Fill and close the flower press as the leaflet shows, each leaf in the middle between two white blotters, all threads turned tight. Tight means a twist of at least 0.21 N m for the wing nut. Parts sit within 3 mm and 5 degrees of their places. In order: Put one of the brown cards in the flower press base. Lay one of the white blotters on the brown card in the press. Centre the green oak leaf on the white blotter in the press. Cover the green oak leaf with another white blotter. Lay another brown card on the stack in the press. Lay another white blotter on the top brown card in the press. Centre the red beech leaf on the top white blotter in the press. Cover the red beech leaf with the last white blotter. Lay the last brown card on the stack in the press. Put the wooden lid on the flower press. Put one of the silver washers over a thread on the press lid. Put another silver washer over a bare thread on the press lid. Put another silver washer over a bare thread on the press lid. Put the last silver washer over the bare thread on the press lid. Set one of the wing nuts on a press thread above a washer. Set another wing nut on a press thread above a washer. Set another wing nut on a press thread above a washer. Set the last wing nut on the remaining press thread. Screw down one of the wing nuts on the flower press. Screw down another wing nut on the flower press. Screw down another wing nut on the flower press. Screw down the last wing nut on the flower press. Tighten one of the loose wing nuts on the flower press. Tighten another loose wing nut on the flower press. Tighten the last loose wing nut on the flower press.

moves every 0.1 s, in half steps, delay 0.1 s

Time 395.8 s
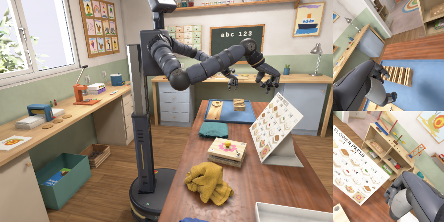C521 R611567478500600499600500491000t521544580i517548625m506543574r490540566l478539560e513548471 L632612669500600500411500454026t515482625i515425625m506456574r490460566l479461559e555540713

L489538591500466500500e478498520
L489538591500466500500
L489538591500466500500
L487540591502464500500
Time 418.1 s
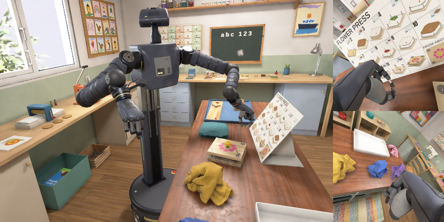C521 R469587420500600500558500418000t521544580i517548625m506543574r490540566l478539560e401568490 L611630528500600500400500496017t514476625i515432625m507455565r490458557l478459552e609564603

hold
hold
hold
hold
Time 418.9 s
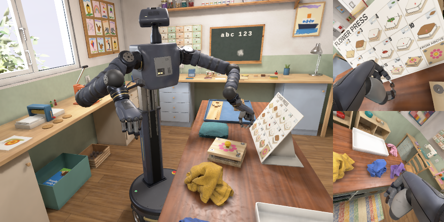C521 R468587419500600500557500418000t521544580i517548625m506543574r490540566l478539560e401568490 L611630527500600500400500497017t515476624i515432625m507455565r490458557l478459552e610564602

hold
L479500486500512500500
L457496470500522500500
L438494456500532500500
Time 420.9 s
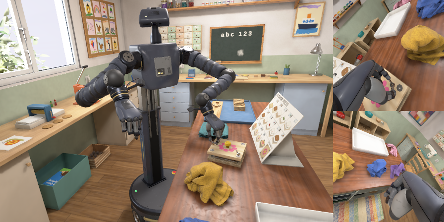C521 R468587419500600500557500418000t521544580i517548625m506543574r490540566l478539560e401568490 L555634489499600500443500583017t514476625i515432625m507455565r490458557l478459552e593568571

hold
L502502500t502492498
hold
hold
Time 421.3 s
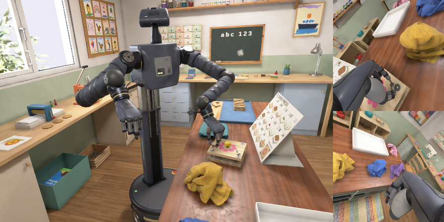C521 R468587419500600500557500418000t521544580i517548625m506543574r490540566l478539560e401568490 L555636489499600499443500582017t515476625i515432625m507455565r490458557l478459552e592569571

hold
L502502502
hold
hold
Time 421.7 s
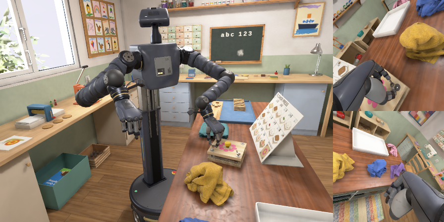C521 R468587419500600500557500418000t521544580i517548625m506543574r490540566l478539560e401568490 L555636489499600499443500582017t516476624i515432625m507455565r490458557l478459552e592569571

L502502500
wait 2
L498508502502502498500
L494514503
L494518501t499492499
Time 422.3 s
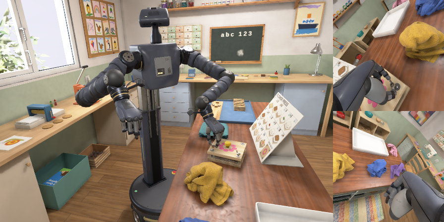C521 R468587419500600500557500418000t521544580i517548625m506543574r490540566l478539560e401568490 L555637489499600500444500583017t516476624i515432625m507455565r490458557l478459552e592569571

L498516500
L500514500
L502514502
L502510502
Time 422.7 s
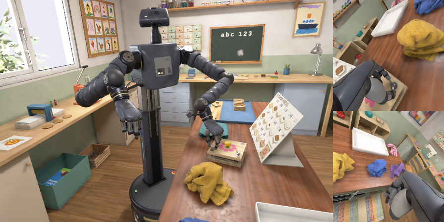C521 R468587419500600500557500418000t521544580i517548625m506543574r490540566l478539560e401568490 L554640489500600500444500583017t514476625i515432625m507455565r490458557l478459552e591571570

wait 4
Lt501493499i501506499
L502504500t500497500i500502500
Lt500501500i500499500
Lt500502500i500498500
Lt500503500i500497500
Lt500504500i500496500
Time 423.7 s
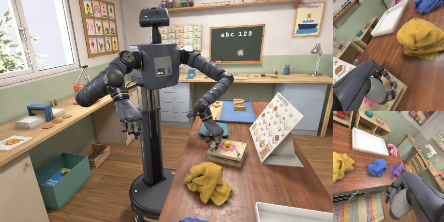C521 R468587419500600500557500418000t521544580i517548625m506543574r490540566l478539560e401568490 L554641489500600500444500583020t514478625i515430625m507455565r490458557l478459552e591571571

Lt500505500i500495500m500501504r500500502l500500502
Lt500503500m500500506r500503504l500500503
Lm500500506r500502506l500501503
Lm499501505
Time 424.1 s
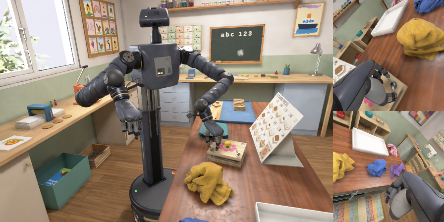C521 R468587419500600500557500418000t521544580i517548625m506543574r490540566l478539560e401568490 L554641489500600500444500583027t514482625i515425626m507456570r490460560l478459555e591572571

Lr500499503l501502503
Lm500500502r500500502l501501503
Lr500500502
Lr500500502l500500502
L500500500r500500501
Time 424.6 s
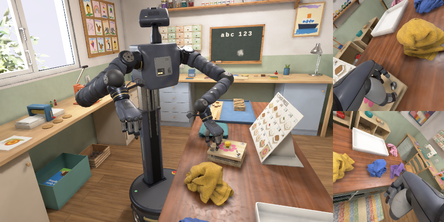C521 R468587419500600500557500418000t521544580i517548625m506543574r490540566l478539560e401568490 L554641489500600500444500583027t514482625i515424626m506456574r490460565l479461558e590572571

L502486500
L502468500
L502450500e515468495
L504440504t501495500i500504500e517462496
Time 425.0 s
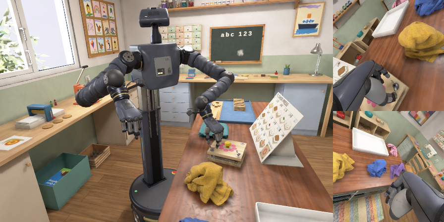C521 R468587419500600500557500418000t521544580i517548625m506543574r490540566l478539560e401568490 L554636489499600500444500583027t514482625i515424626m506456574r490460566l478461559e591570571

L526444521500496500500t501486500i500512500
L552460541500492500500i500513500
L575484560502488500500t500496499i500503499
L586504569502486500500t500492498i501507498m500500498r500500498l501499498e549486573
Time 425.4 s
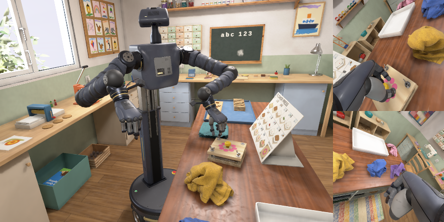C521 R468587419500600500557500418000t521544580i517548625m506543574r490540566l478539560e401568490 L561625495500600500441500581009t515470625i515436626m507456574r490460566l478461559e598564575

L588514571500484500500t500499500i500502500m500500501r500501500l501500500e547486579
L586514569500484500500t500495499i500506499m500500499r500500499l500500499e540488582
L578514564500486500500t500495499i500505499m500500497r500500497l500500498e533488578
L569512555500488500500t499500500i500500501m500500501r500500501l500500501
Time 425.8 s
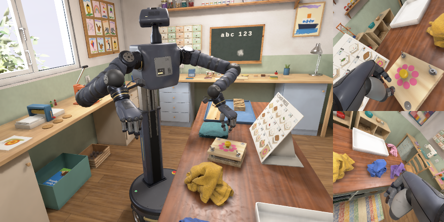C521 R468586419500600500557500418000t521544580i517548625m506543574r490540566l478539560e401568490 L580627510500600500432500573003t515466624i516440624m507456573r490460565l479461558e607562591

L554512543502492500500t500499500i500499500m500500502r500500501l500500501
L537508530502494500500t500503501i500498501r500500502l500500502
L521506514
hold
